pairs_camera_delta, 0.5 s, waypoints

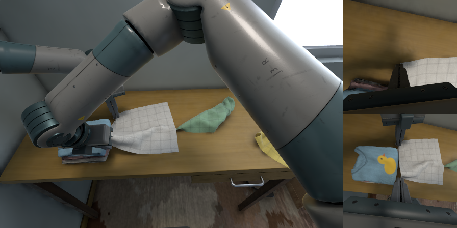R -214 104 556, 4 33 94, 100 -7 -2, 2. L -247 3 744, 0 66 75, 93 -28 24, 2. Base. Head -3 49. Camera 1418, 0 -66 -75

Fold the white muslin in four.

R: position x=+2 y=+0 z=+6 rotation rx=-5.7 ry=+0.1 rz=-0.2 grip=-1 | L: position x=+3 y=-26 z=+7 rotation rx=-0.2 ry=+4.9 rz=+5.4 grip=+3 | base forward=+0 left=+0 turn_left=+0.0
